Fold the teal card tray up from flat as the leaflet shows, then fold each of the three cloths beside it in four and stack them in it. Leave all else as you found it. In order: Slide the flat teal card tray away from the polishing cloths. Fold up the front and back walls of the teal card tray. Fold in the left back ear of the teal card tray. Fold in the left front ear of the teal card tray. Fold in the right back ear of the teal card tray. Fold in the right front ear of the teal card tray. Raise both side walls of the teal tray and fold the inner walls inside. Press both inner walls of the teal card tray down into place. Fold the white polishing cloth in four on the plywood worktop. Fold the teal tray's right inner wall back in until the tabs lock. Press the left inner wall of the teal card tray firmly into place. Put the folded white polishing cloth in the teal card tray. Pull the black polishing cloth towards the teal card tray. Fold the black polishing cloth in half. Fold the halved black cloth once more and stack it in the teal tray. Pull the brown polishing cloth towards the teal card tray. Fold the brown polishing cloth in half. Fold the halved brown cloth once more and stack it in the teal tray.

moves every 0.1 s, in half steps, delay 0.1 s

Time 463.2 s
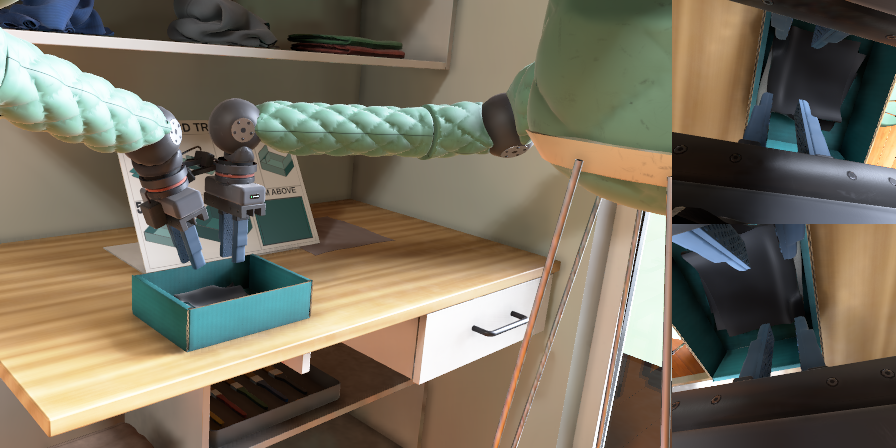C515 R465585512500600500431500572025e585525553 L451584499524594523569500428026e415492368

R552466560500488500500 L530462482492478507500
R563482573500486500507 L540472481489472508503
R565492578500482500500 L542486482489470508500
R564496580500476500508 L542494486490468506500e504504522
R558498577500470500500 L538498489491468504500e505506525
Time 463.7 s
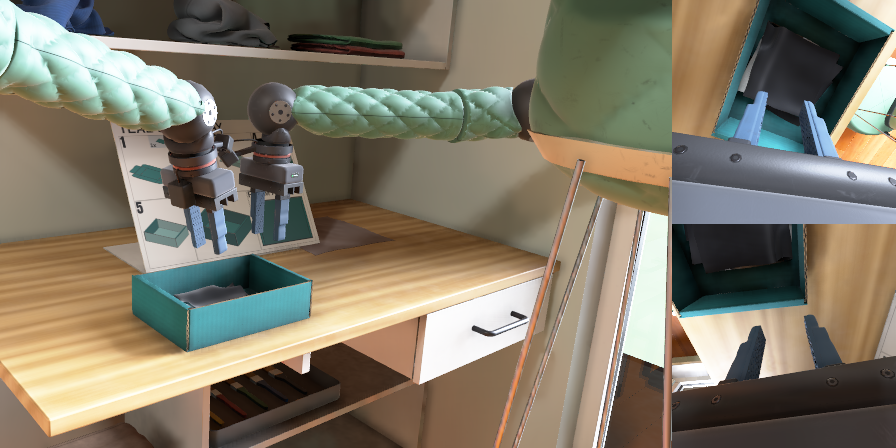C515 R478580529500600500422500563051e599518561 L459578495514597520583500445036e414489368

R557502579500466500508 L537498490492466502503e506510523
R552504576500464500500 L539498491493468501500
R551504578500464500508 L538498493493468501500
R548504576500464500500 L537496495492468502500
R547504578500464500506 L537496495492466502504
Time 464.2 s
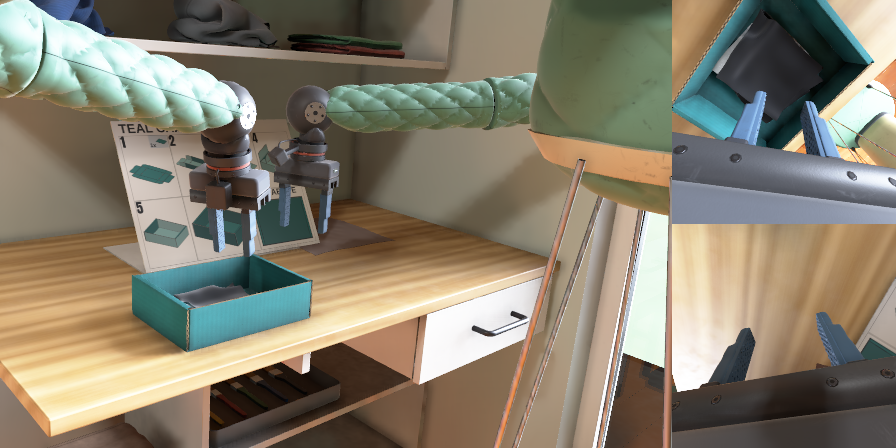C515 R493582550500600500406500535068e615510568 L468578493506599516596498472039e415491372

R543504571501464498500 L538496498492466502500
R540506569501464498505 L537498499493468501500
R537508566500462500500 L535498498493468501500
R533508561500464500506e516480509 L532498499495468502500
R532508563500464500500 L534498500495466502500e513518534
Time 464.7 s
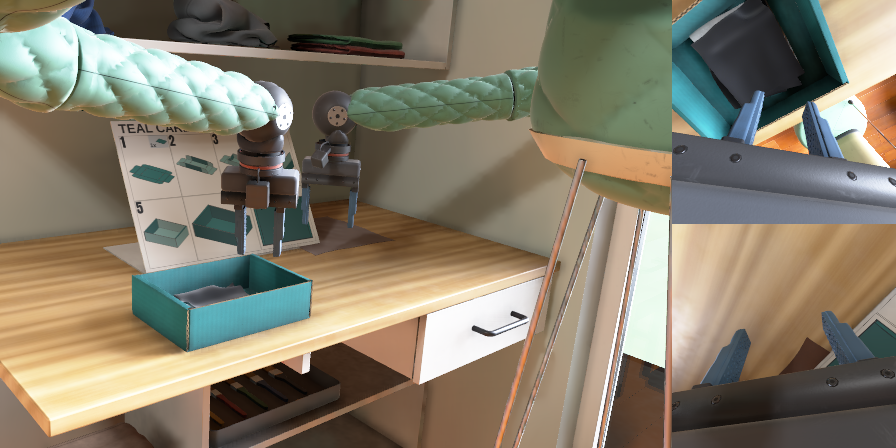C515 R503584569500600500400500502085e627503571 L478578493501600510600499502043e418496378

R530510562500462500506 L536498501494466499500e514518533
R529512564502464501500 L537498504495466497500
R526514562502464501505 L534498505496468498500
R524516565500464500500 L537500504496468498500
R524518570500464500500 L536498506496466498500
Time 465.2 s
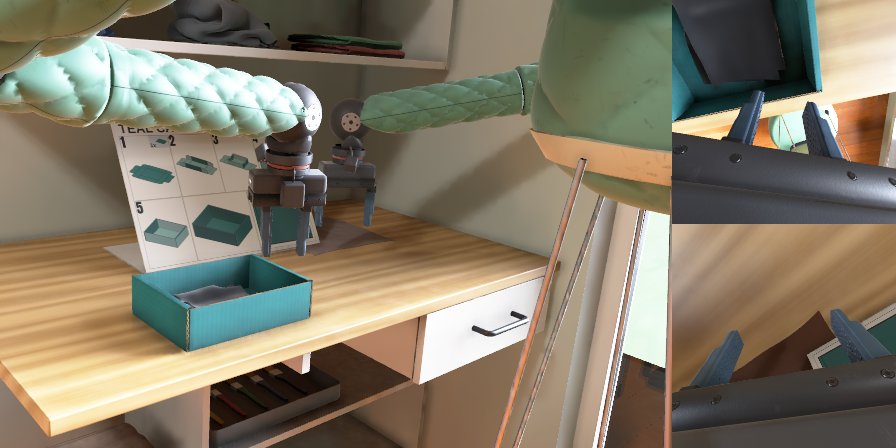C515 R511588586500600500405500468096e632498573 L487578495499600505594499533043e422502385

R522522573500464500500 L533500506496466498500
R519526574502464501503 L535500507496468498500
R513528573502466501500 L532498508496470498500e520520534
R507526563500472500500 L526498507496474498500
R503520549500480500500 L520498504498480499500
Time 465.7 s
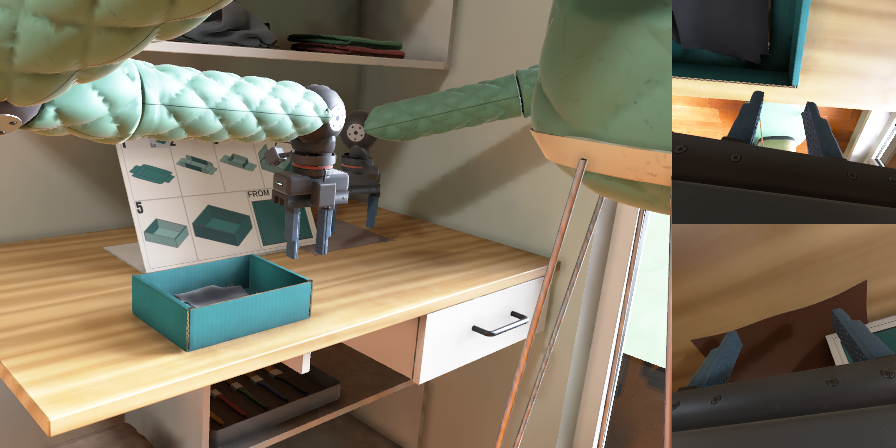C515 R516596606500600499420500440099e632497573 L496578497500600501580499559043e427508391

R503512533503486499500 L513498500498488499500
R503502515503492499500 L507498499500494500500
R501496503 L504498497500498500500
hold
L501496498
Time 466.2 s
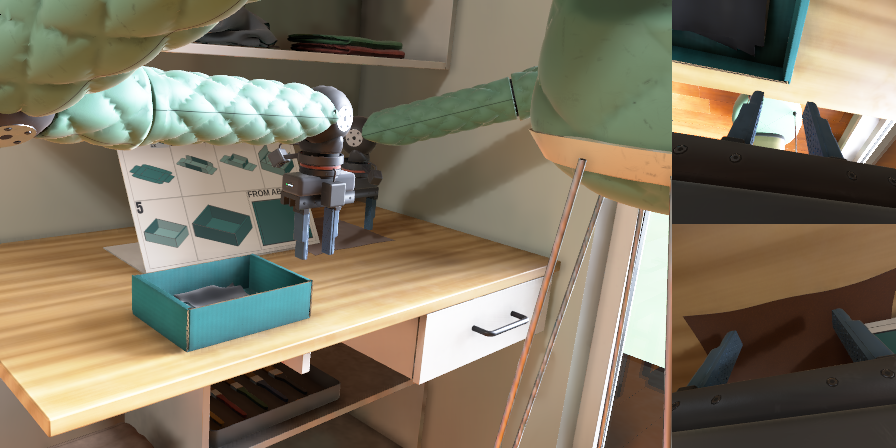C515 R516599613501600500426500433099e629498573 L498578498500600500575500566043e428510393

hold
hold
R499496497 L499498497
R498496495 L497498496
R498494495
L500498496
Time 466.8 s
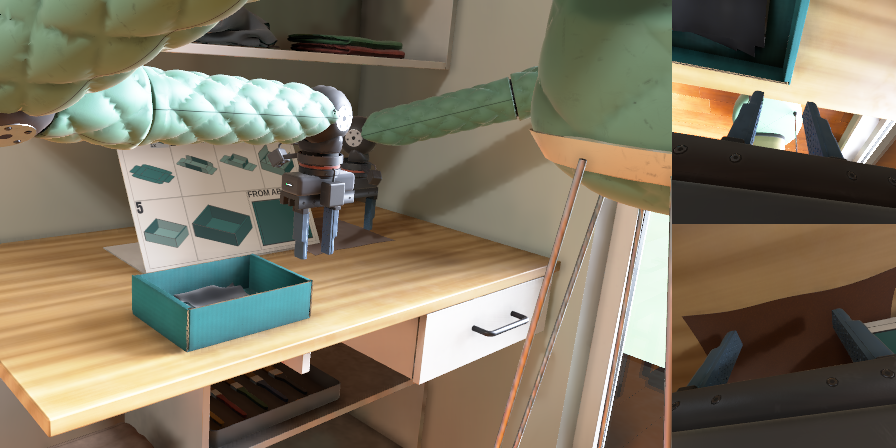C515 R516599613501600500426500433099e628498573 L498579498500600500575500566043e428510393

hold
hold
hold
Re487532486
Re490554476
Re490560472
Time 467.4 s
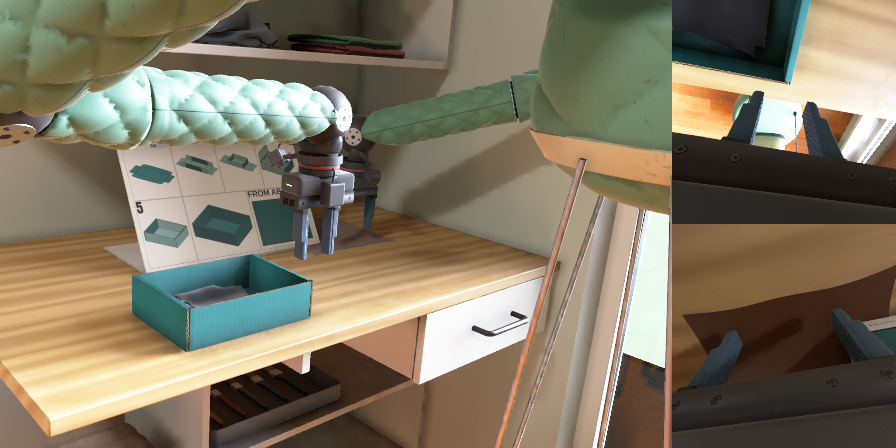C515 R516599613501600500426500433099e629500572 L498579498500600500575500566043e428510393

Re487558473
Re486556472
Re484556471
Re481558467
Re478558465
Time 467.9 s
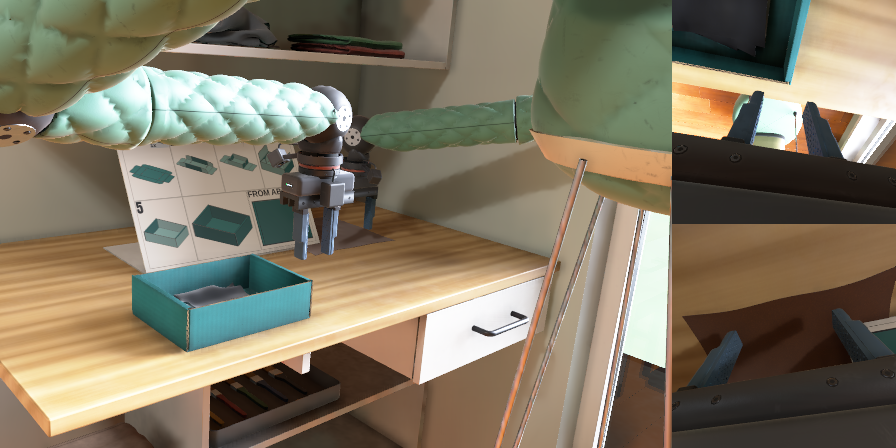C515 R516599613501600500426500433099e630514566 L498579498500600500575500566043e428510393

Re476556464
Re473556465
Re473552465
hold
hold
